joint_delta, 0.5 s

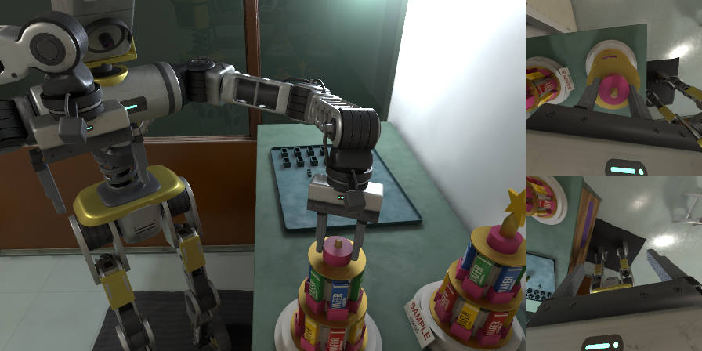R joints 126 32 -96 99 -58 98 -113, 389 -108 1220, 0 0 -100, 0 -100 0, 110. L joints 86 30 -69 64 -98 96 -22, 587 193 1081, 11 -15 -98, -81 -59 0, 48. Torso joints 471. Base. Camera 887 -159 1525, -69 47 -55, 57 82 -2

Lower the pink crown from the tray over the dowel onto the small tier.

L492502498504497492500522 B500500500
